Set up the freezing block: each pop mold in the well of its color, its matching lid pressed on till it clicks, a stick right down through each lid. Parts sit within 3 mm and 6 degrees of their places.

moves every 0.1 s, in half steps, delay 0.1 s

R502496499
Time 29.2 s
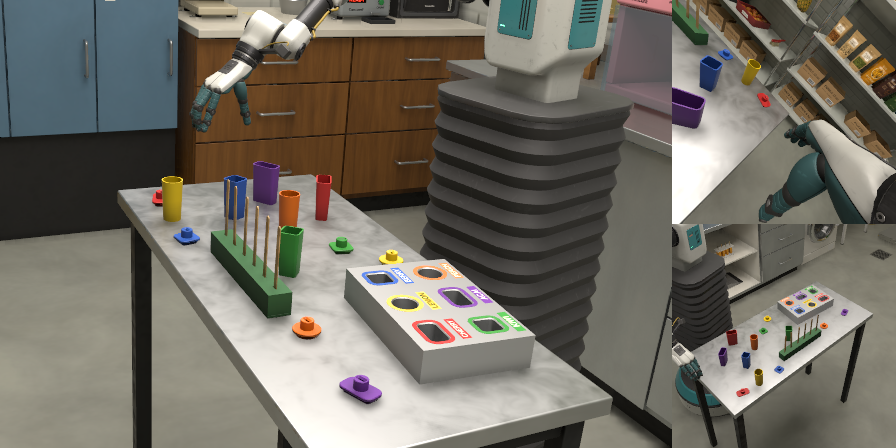C521 R448631726500600500424500435096t515488623i521606624m504606625r487607622l472604602e518550795

R502492499e500494500
R502482499e498480499
R502474499e498470499
R504476499e500476500
R504488499
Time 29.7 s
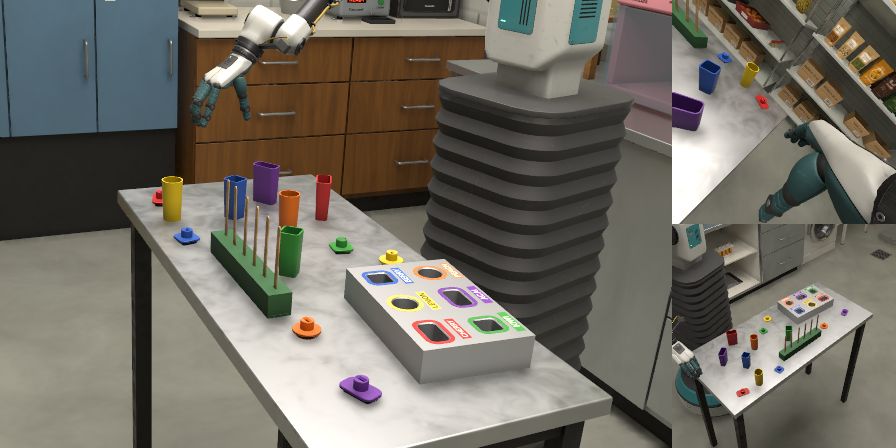C521 R448627726500600500424500435096t515488623i521606624m504606625r487607622l472604602e518546795

hold
hold
hold
hold
hold
B500504501
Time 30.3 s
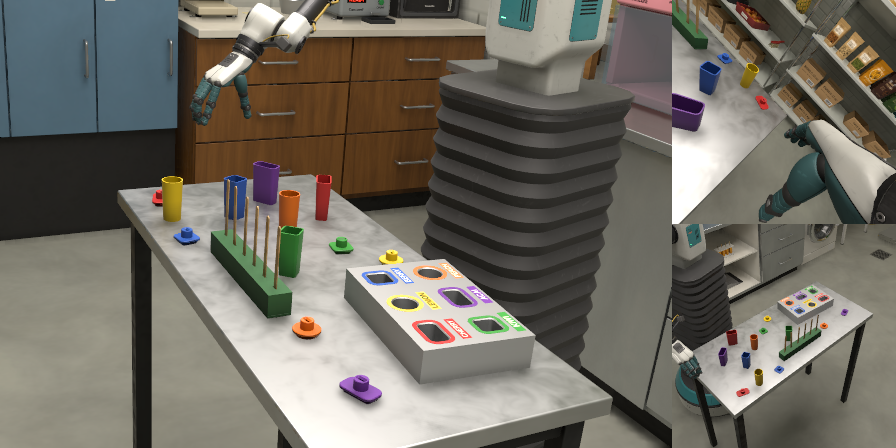C521 R448627726500600500424500435096t515488623i521606624m504606625r487607622l472604602e518545795

B499512502
B497522503
B496532505
B495541506
B494548507
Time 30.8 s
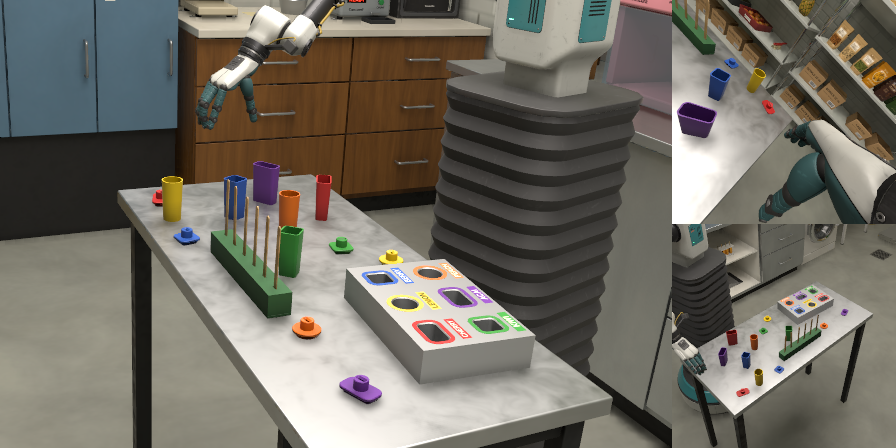C521 R454627719500600500425500434096t515488623i521606624m504606625r487607622l472604602e523546788

B493554508
B493558510
B493561510
B492562510
B492562509
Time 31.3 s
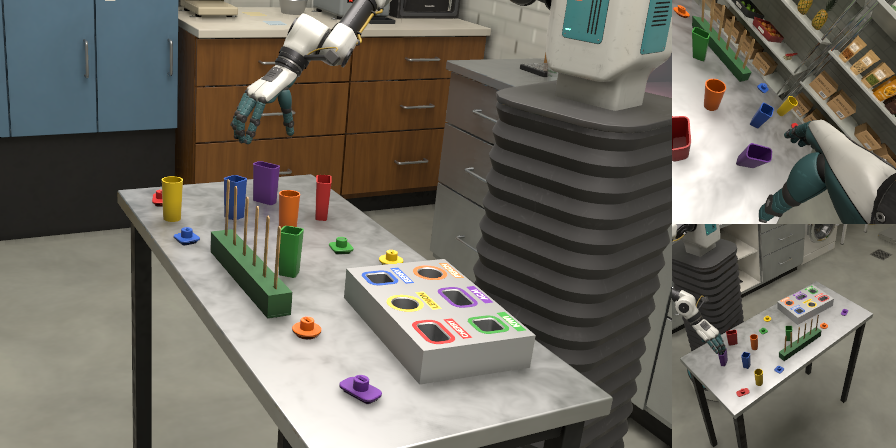C521 R479627690500600500427500431096t515488623i521606624m504606625r487607622l472604602e547545761

B492561509
B493557509
B494552509
B495546507
B495537506
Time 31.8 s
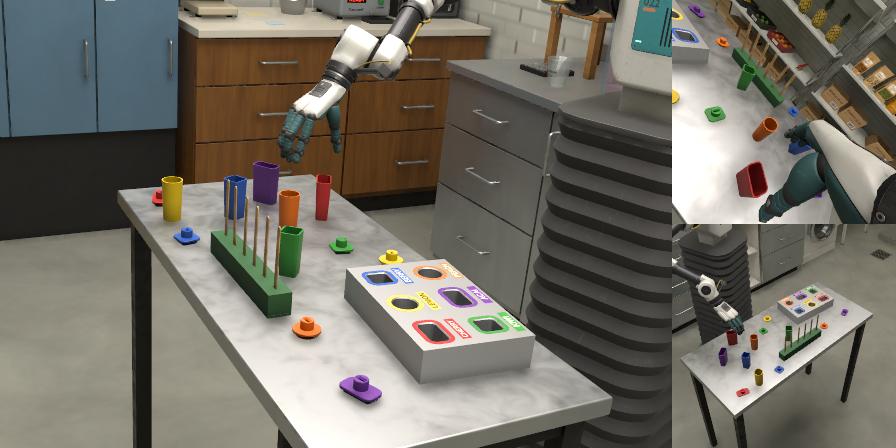C521 R503627665500600500430500429096t515488623i521606624m504606625r487607622l472604602e568545739

B496529505
B498519503
B499509501
R498498499
hold
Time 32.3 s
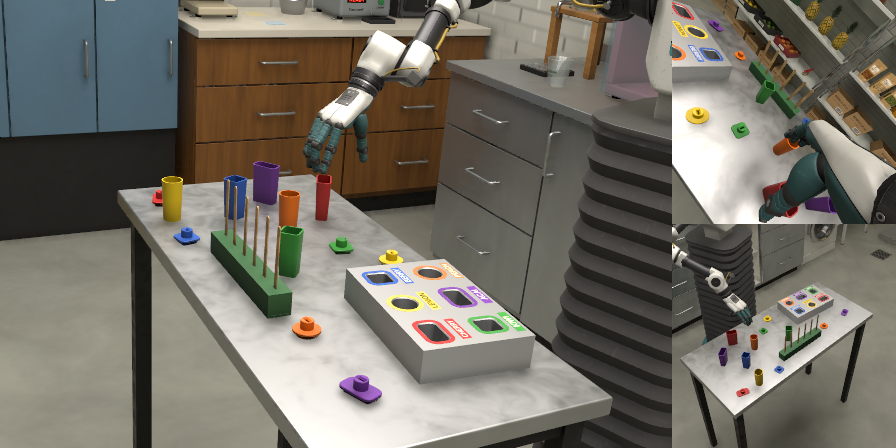C521 R512627657500600500431500428096t515488623i521606624m504606625r487607622l472604602e575545732

hold
hold
hold
hold
hold
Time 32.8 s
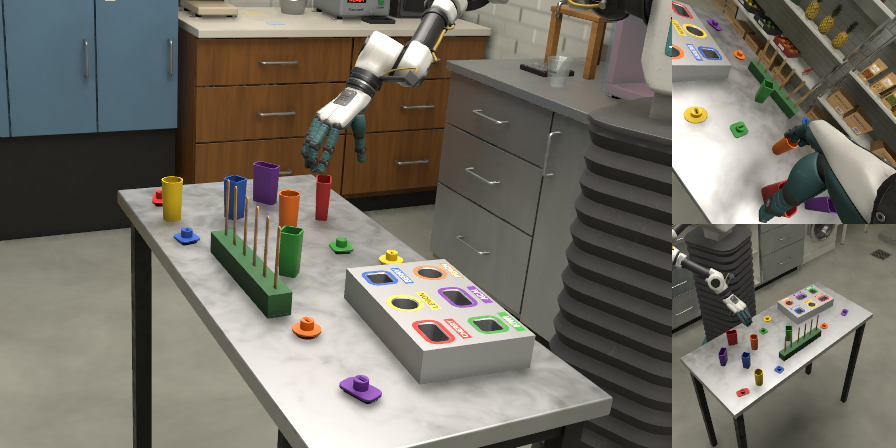C521 R512627657500600500431500428096t515488623i521606624m504606625r487607622l472604602e575546732

hold
hold
R500496500
R493492502501502502500
R484488506501502504500
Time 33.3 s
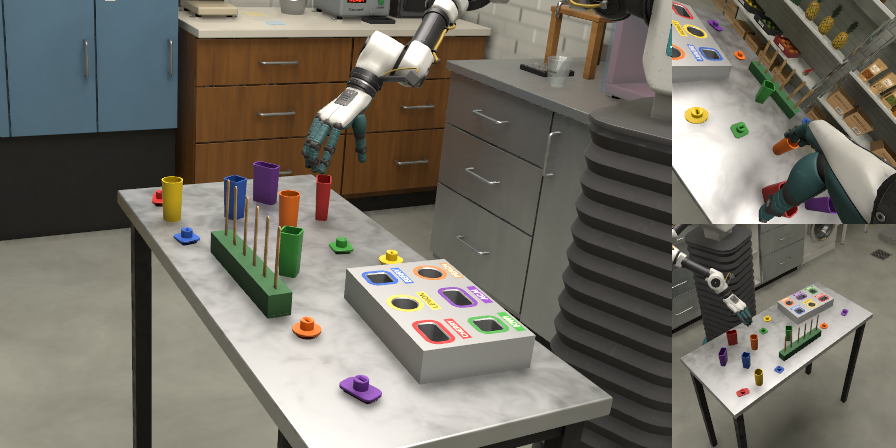C521 R511627657500600500431500428096t515488623i521606624m504606625r487607622l472604602e575546732

R473486513502504509500e509522507
R464484519501506511500e512538508
R456482525503508511500e513544506
R451482528504508509500e514546502
R451484528504508509500e514556495
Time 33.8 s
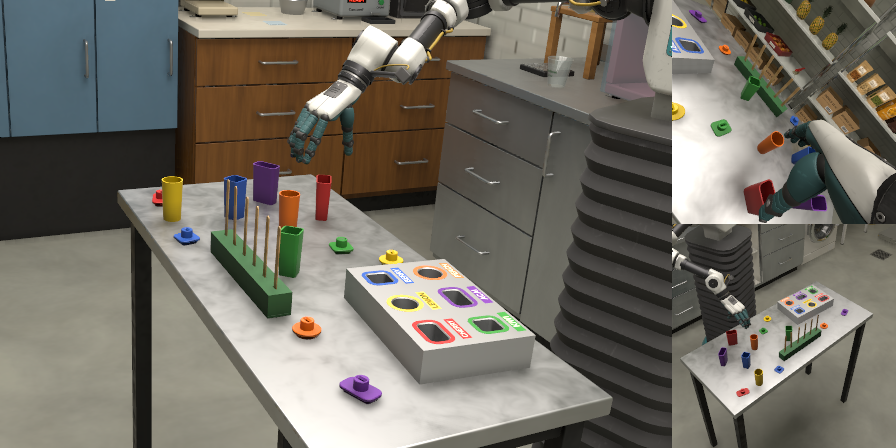C521 R502624662492600502427496431096t515488623i521606624m504606625r487607622l472604602e577554733

R453486526504508509500e511560489
R458490524505506505500
R465496515503504503500
R470504504502502501500
R475508491501500496500
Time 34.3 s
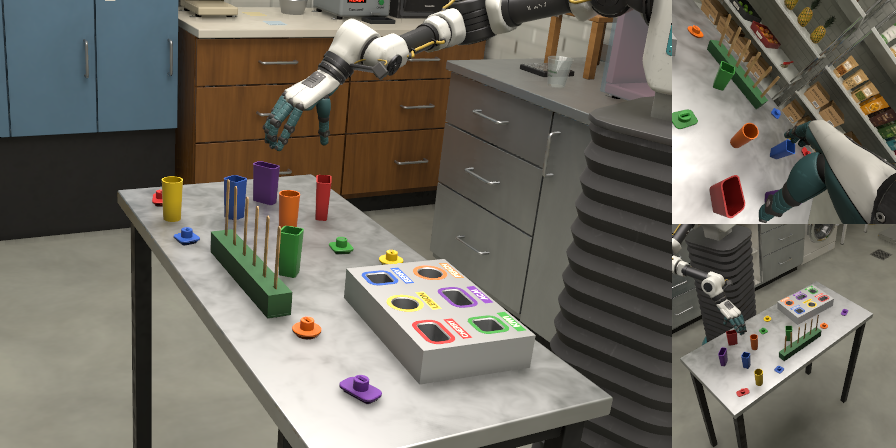C521 R490622668488599505424494435096t515488623i521606624m504606625r487607622l472604602e579570728

R483510479500496494500
R491512466500492494500
R498510456498490491500
R502506449498488491500
R505504445496486493500
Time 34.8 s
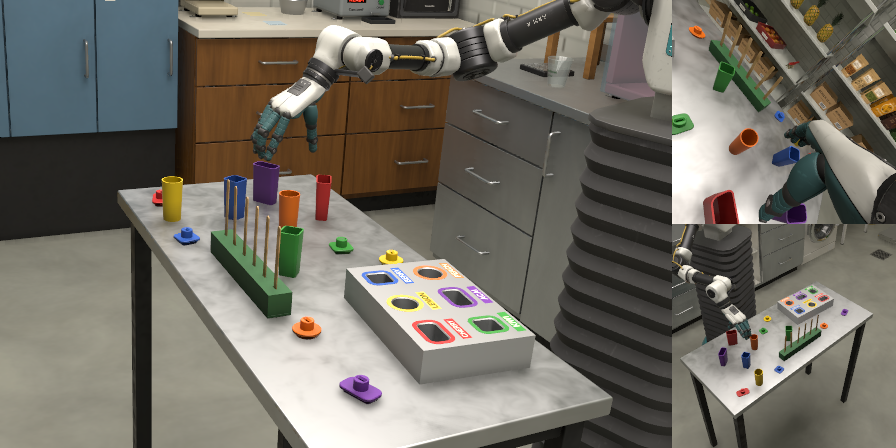C521 R487625660495600504428499431096t515488623i521606624m504606625r487607622l472604602e577584712

R506502448497484495500
R507498452497486495500
R507496458497488495500
R507494469497492497500
R505494483499494498500
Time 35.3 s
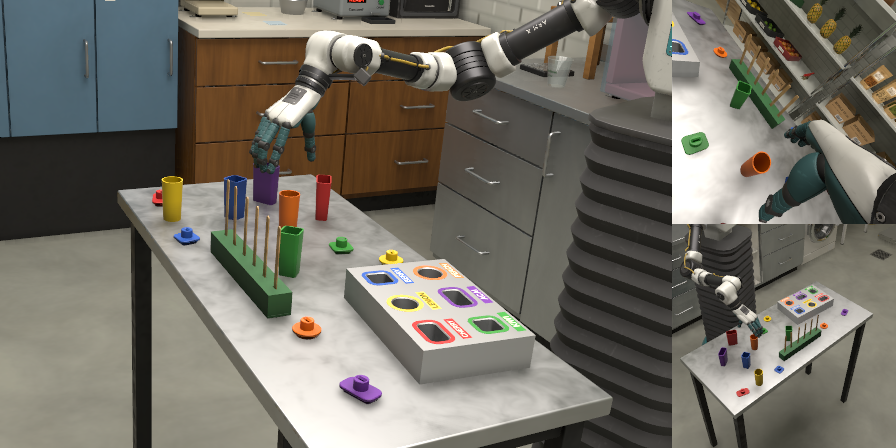C521 R488626648500600500437500423096t515488623i521606624m504606625r487607622l472604602e574588700

R504496493
R504496499500500500500
hold
hold
hold
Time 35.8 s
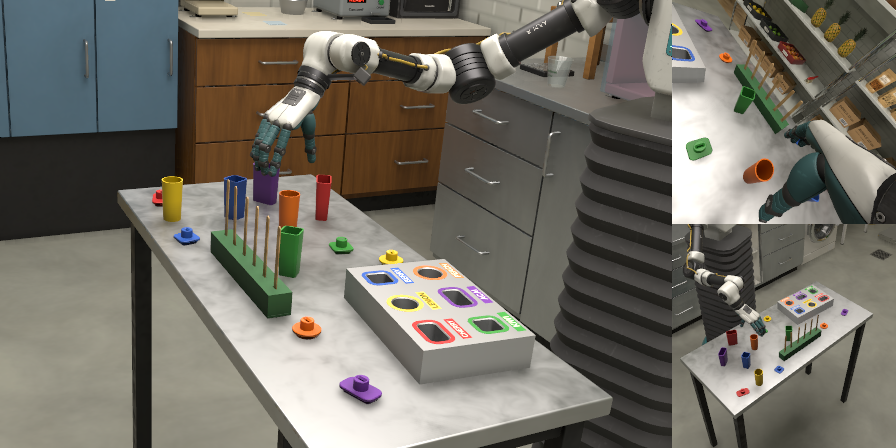C521 R488626647500600500438500422096t515488623i521606624m504606625r487607622l472604602e574588699

hold
hold
R504494499
hold
R504494499
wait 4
Ri501500500m501500500r500484501l500495502
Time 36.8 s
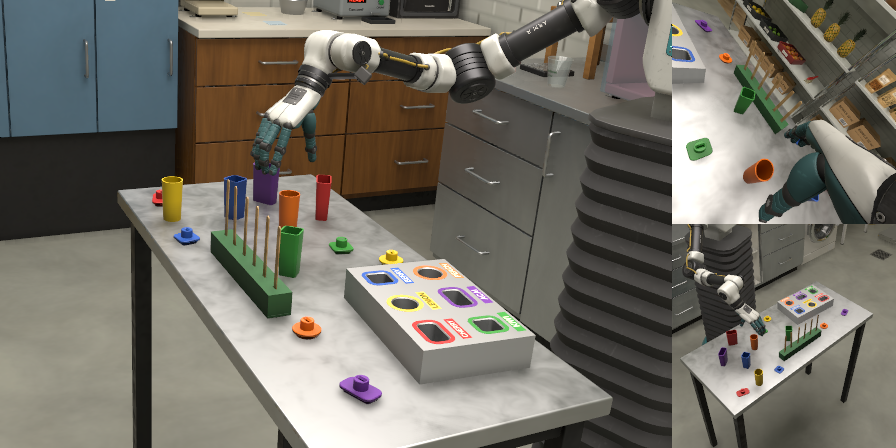C521 R488626647500600500438500422096t515488623i521606624m504606625r487607622l472604602e574588699

Ri502500500r500456492l502471507
Ri502500500m502500500r502439465l506443491
Rr503455448l507443463
Rl504470455
Rl500494469
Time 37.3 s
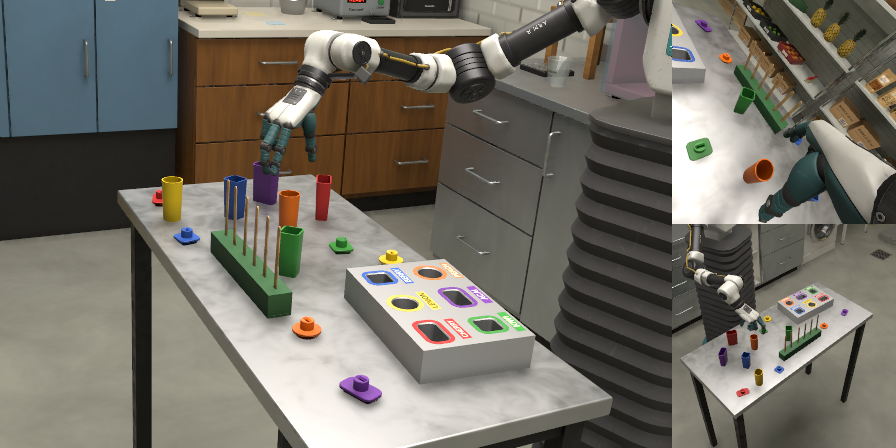C521 R488626647500600500438500422096t515488623i523606624m506606625r490540573l479538572e574588699

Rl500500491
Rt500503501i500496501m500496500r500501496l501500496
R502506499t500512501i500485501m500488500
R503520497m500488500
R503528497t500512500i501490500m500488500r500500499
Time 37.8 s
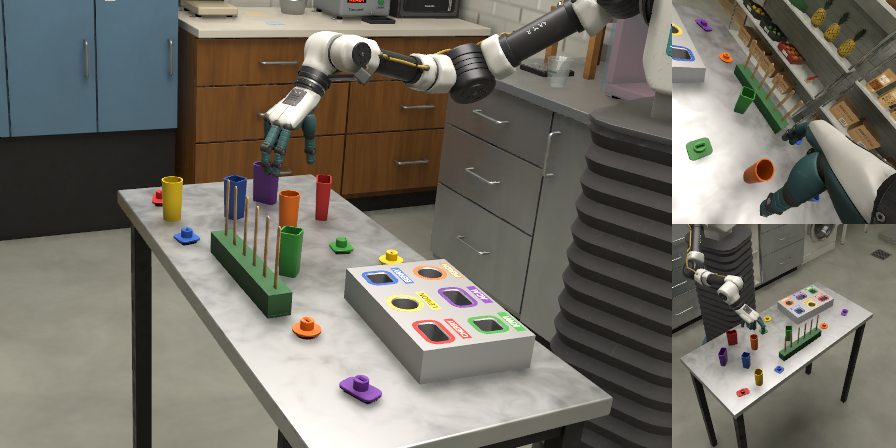C521 R488627646500600500438500422085t515496625i523594626m506598625r490541567l479539560e574588699

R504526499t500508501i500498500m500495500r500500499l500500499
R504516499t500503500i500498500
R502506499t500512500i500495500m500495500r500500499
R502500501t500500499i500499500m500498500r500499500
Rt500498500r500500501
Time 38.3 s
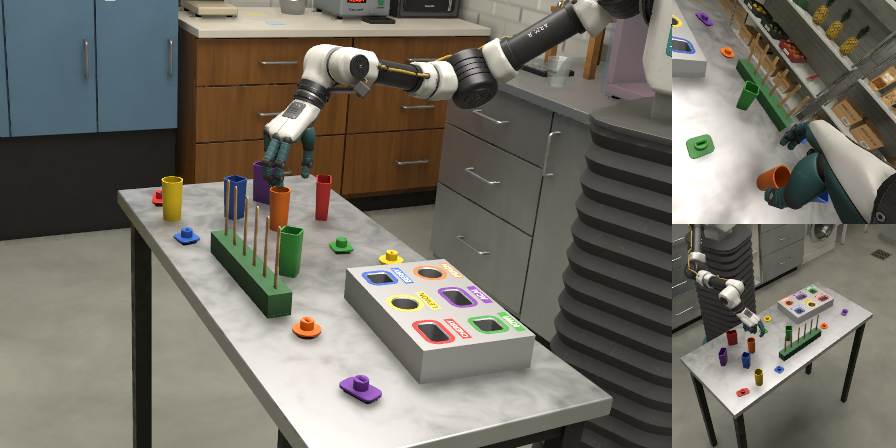C521 R488632646500600500438500422062t515510625i524586626m506588625r490540566l479539559e575590697

hold
hold
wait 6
R491486510
R477476523
R462474539
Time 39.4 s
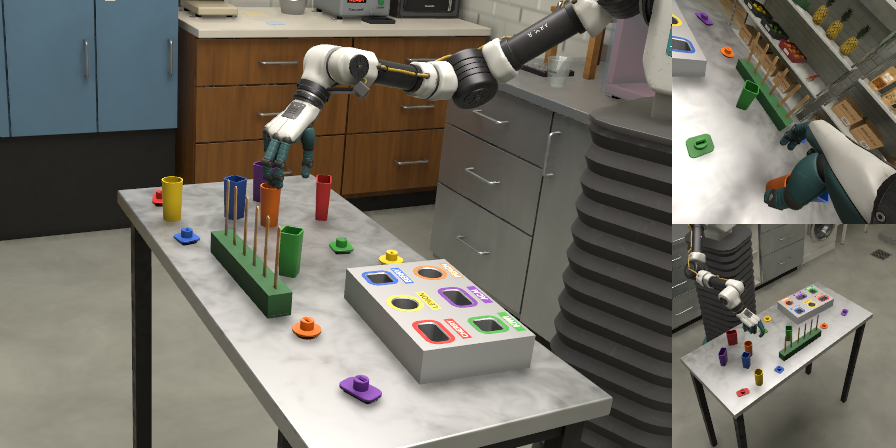C521 R487631648500600500438500422068t515505625i523588626m506588625r490540567l479539559e574588697

R457482544
R468500533
R488518513
R502518501
R504506499
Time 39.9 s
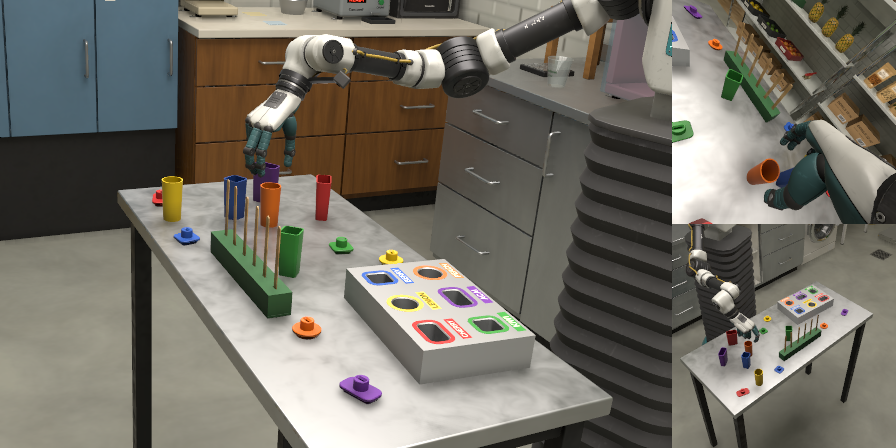C521 R479632655501600500438500422068t515505625i523588626m506588625r490540567l479539559e570585694

R504498501
hold
hold
hold
R502508501
R502524501t500504500i500496500m500495500
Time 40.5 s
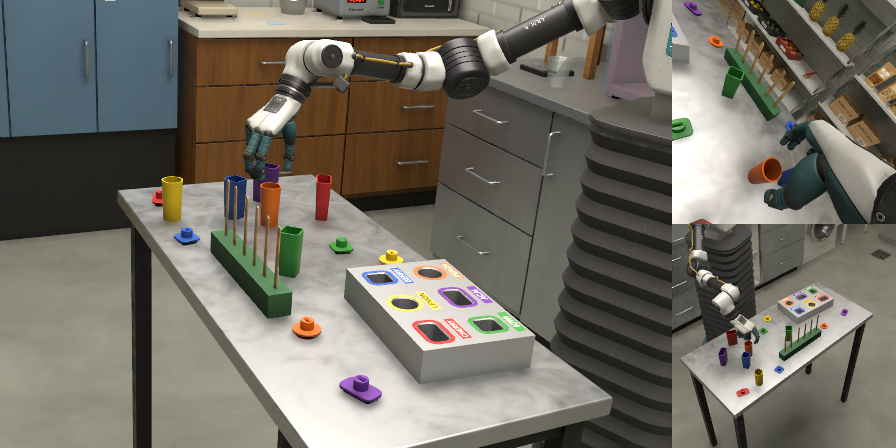C521 R479632655500600500438500422068t515505625i523588626m506588625r490540567l479539559e570585694

R504538501499498502500
R504542501t500509500i500496500m500495500
R504536501t500503500i500496500m500495500
R502526501t500503500i500496500
R502512499t500500499i500499500m500499500r500500499
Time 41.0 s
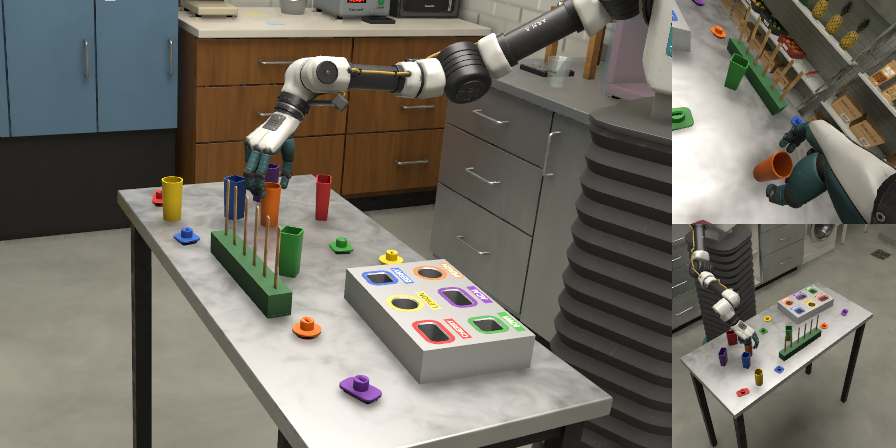C521 R479642655500600500439500421056t515512625i523583626m506582625r490540567l479539559e571586691

Rt500507499i500497499m500497499r500500498
Rt500501500i500498500m500498500r500500499
Rt500507500i500495500m500495500r500500498l500501499
Rt500504500i500495500m500496500r500500501l500500501
Rt500504500i500495500m500495500l500500501
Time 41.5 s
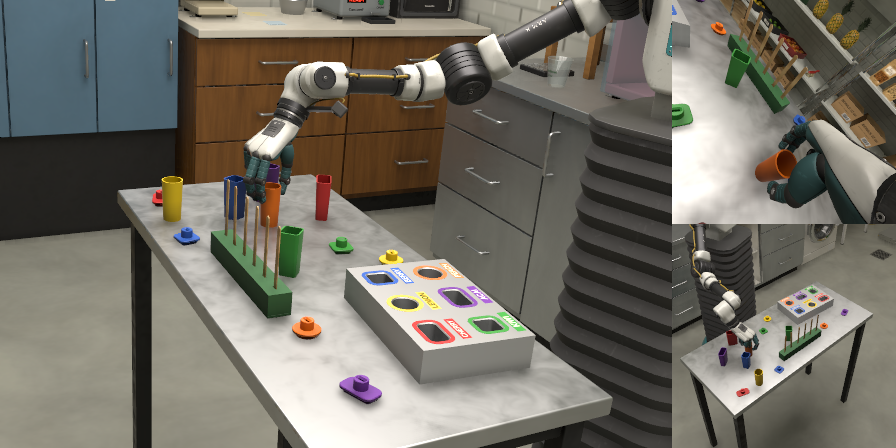C521 R479644655500600500439500421044t515517624i523577625m506576625r490540565l479539559e571587689

Rt500503500i500495500m500495500
Rt500503500i500496500m500495500
Rt500504500i500495500m500495500
Rt500504500i500495500m500495500
Rt500501500i501500500m501500500
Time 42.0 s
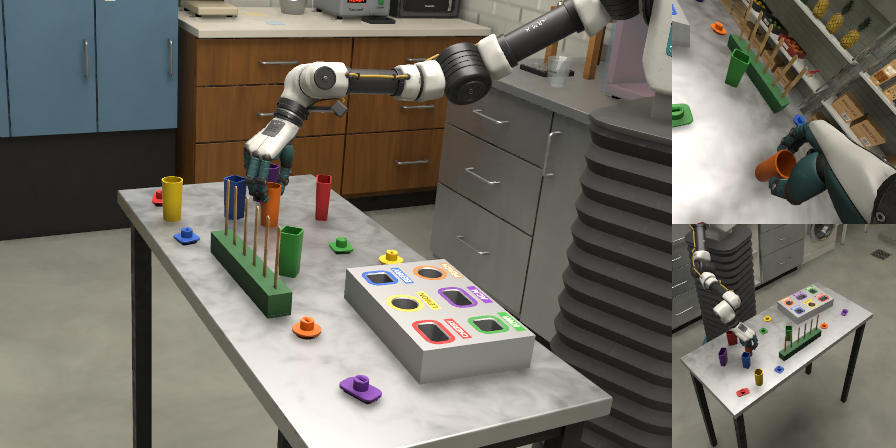C521 R479644655500600500439500421034t515521624i523570625m506570625r490540566l479539560e571587690

Rt500507499i500498499m500498499r500500499l500500499
Rt501514497i499495499m500495498r500500497l501500497
Rt501517496i499492498m500492497
Rm500492497r500500497l501501497
Rt501516496i499490498m500490497r500500497l501500497
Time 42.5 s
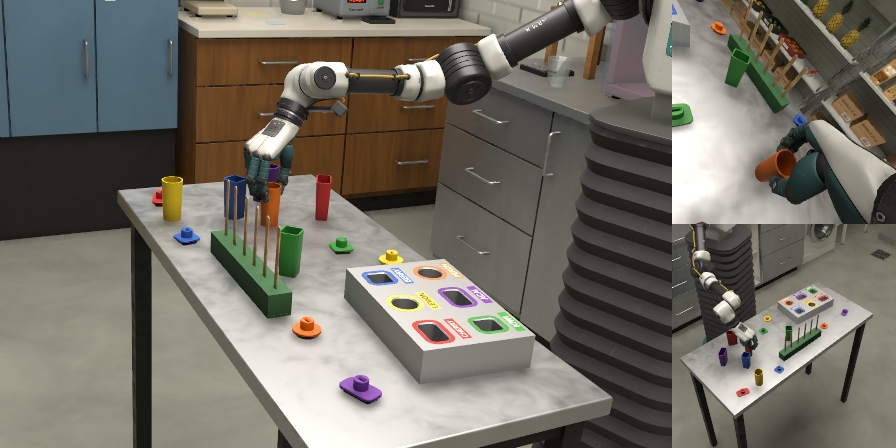C521 R479644655500600500438500421031t515523624i524570625m506569625r490540563l479539557e571587690

Rr500500497l500500498
Rt501517496r500500497l500500498
Rm499492497r500500497l500500498
R507486498
R510468494500498500500r499501498l500501498
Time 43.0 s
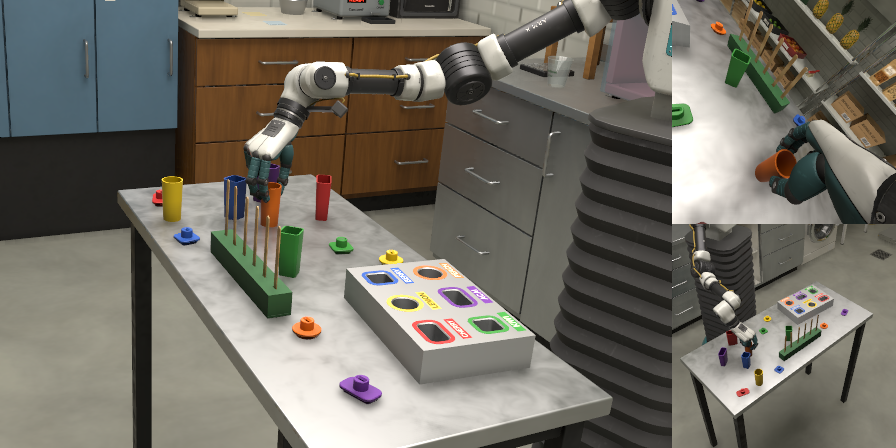C521 R479644655500600500438500421031t515523624i524569625m506569625r491540559l479539554e571587690

R524454480500492500500
R548450453500488500500
R568458434500486500500t502517496r500501499l500501499
R577466424500486500500
R578474420500486500500
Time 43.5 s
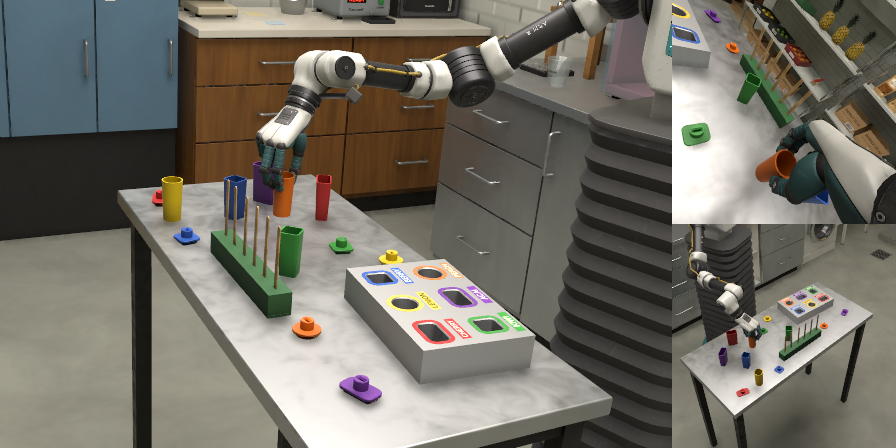C521 R489634645499600500445500416031t516523624i524569625m505568625r490541557l478541551e576591696

R579478418500484500500r500502499l500501500
R578480420500484500500
R578480422498484499500
R578480422499484498500
R578478420501484498500
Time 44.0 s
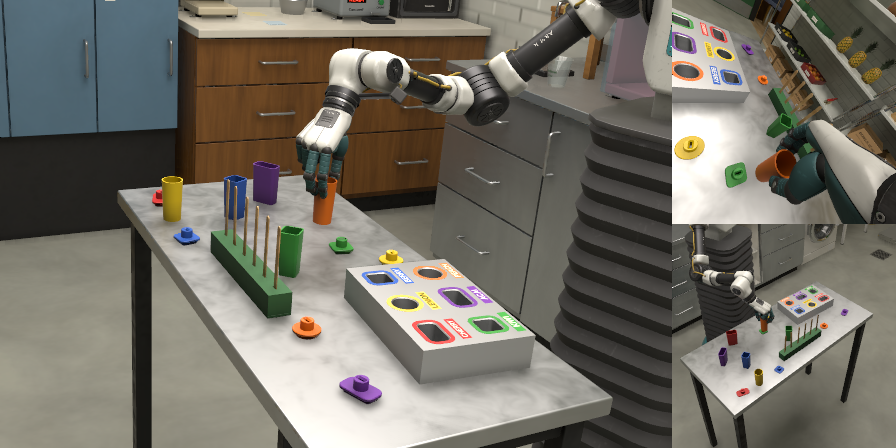C521 R506630626499600500456499410031t516523624i524569625m505568625r490543556l478542551e581598691

R576478419500486500500
R576480419500486500500
R578480420500484500500
R578478420500484500500
R578478422500484500500
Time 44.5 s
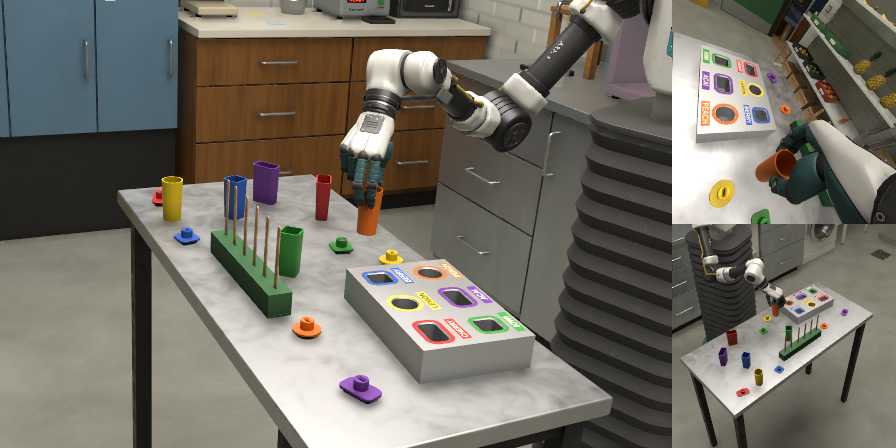C521 R526625606499600500468500405031t516523624i524569625m505568625r490543556l478542551e590607674

R578478420500484500500
R576486421500486500500
R575500423501486498500
R563514439501486498500
R537526465500490500500t500517496m501493498
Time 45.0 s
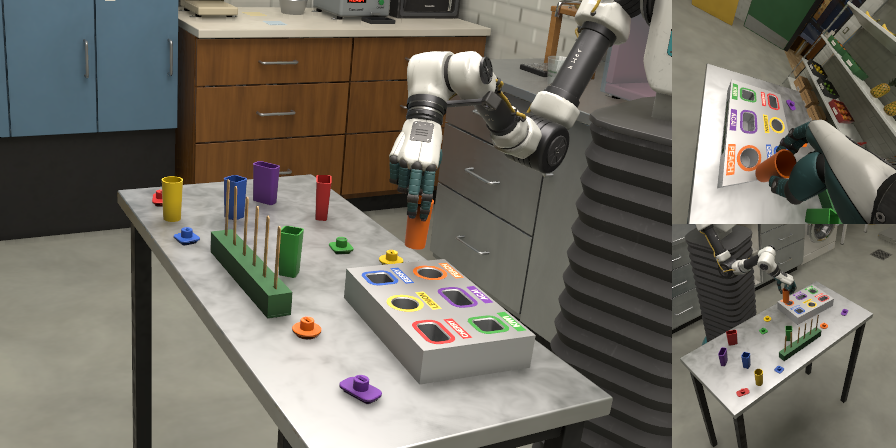C521 R547623583500600500483500402031t516523624i524569625m505568625r490543556l478542551e607609648

R514526487
R505518497498498499500
hold
hold
R504496499
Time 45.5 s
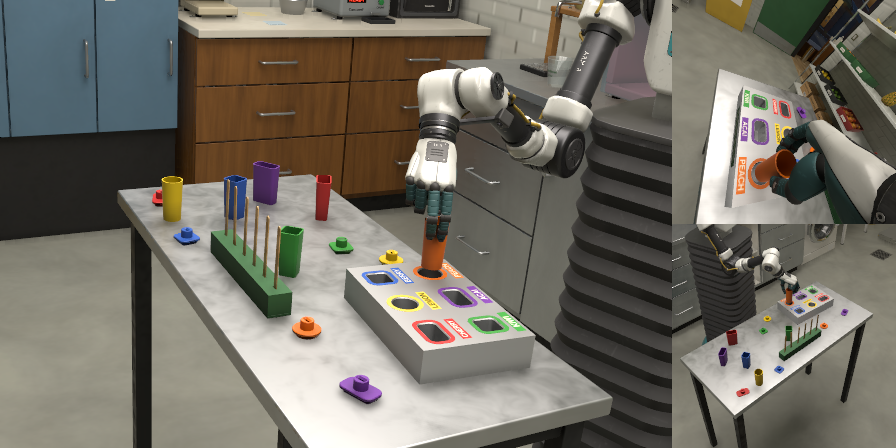C521 R549628581500600499486499401031t515523624i524569625m507569625r490543556l478542551e609610648

hold
hold
hold
R500510500
R501524498
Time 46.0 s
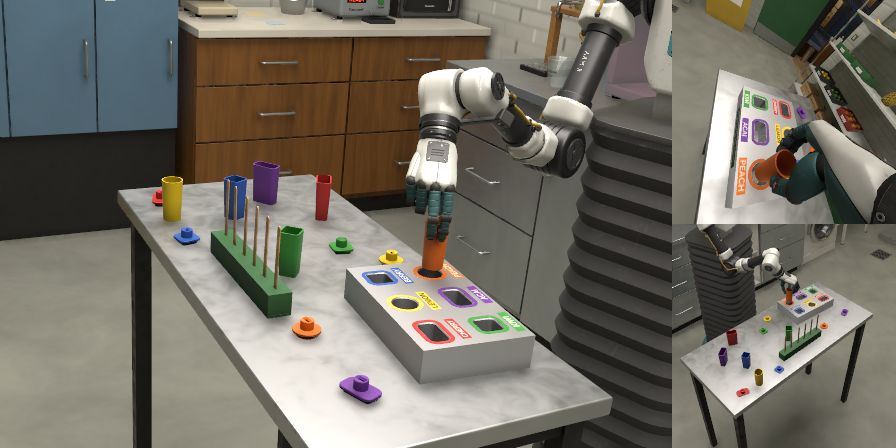C521 R549628580500600499486499401031t515523624i524569625m507569625r490543556l478542551e609610648

R502538499
R502542499t502517496i498491498
R502546501
R502540501
R504530501
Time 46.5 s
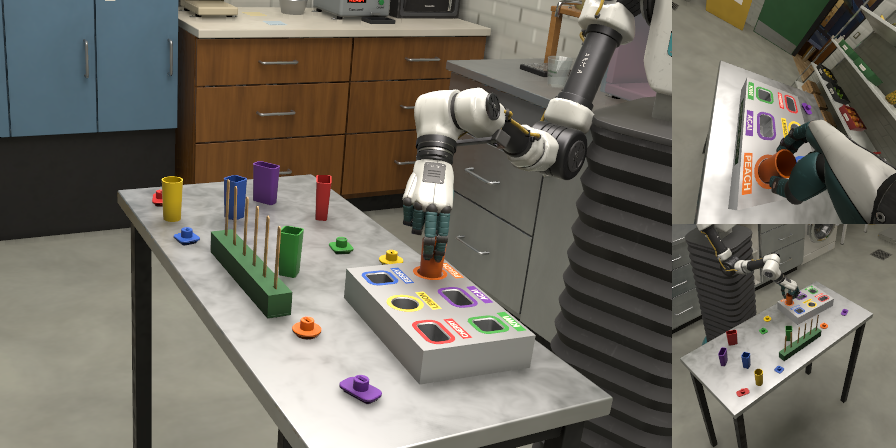C521 R549639580500600499486499401031t515523624i524569625m507569625r490543556l478542551e611612650

R504518501
hold
hold
Rt501513497i499493498m500494498
Rt500504499i500498499m500498499
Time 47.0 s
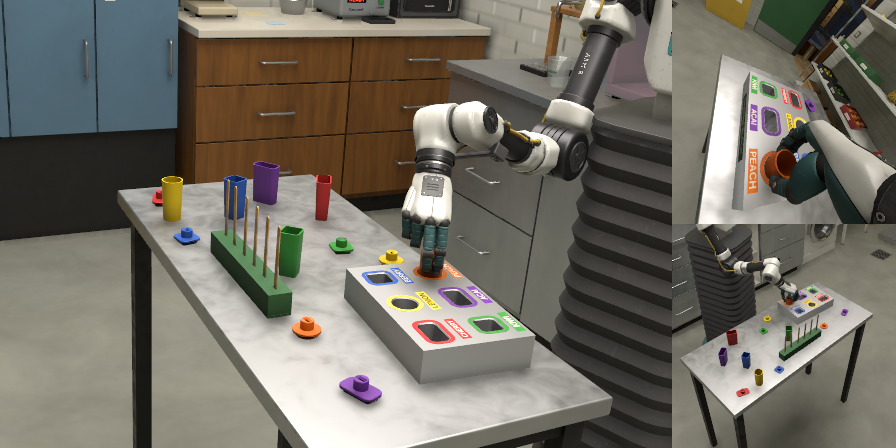C521 R549642580500600499486499401031t516523624i524569625m507569625r490543556l478542551e612612651

Rt500499500i500501500m500501500
Rt500497500i500503500m500503500
Rt500495500i500505500m500505500
Rt500495500i500506500m500507500r500498503l501498503
R502496499t500498500i500504500m500505500r500497504l500499503
Rm500502500r500498507l500499504
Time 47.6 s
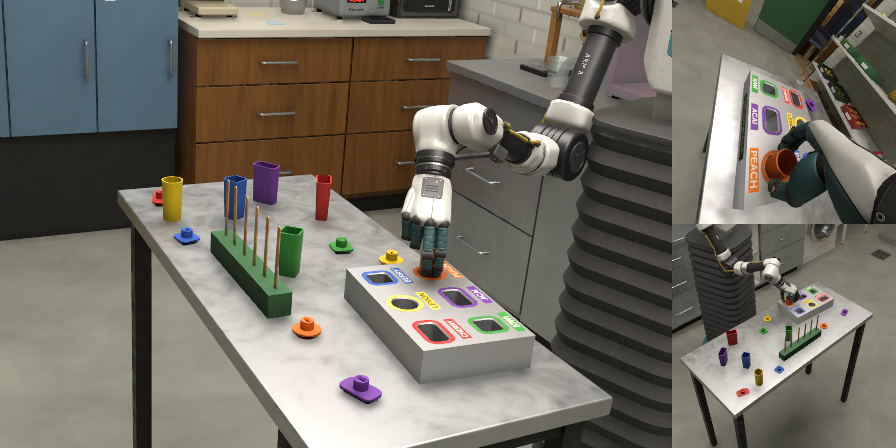C521 R549643580500600499486499401044t515517624i524576625m507576625r490541559l478541553e612612651

Rl500499502
Rr500499503l500500502
Rr500500502l500500502
Rr500500502
Rl500500502
Rr500500501
R502488501t500496500i500504500m500504500r500500501l501499502
R502470501
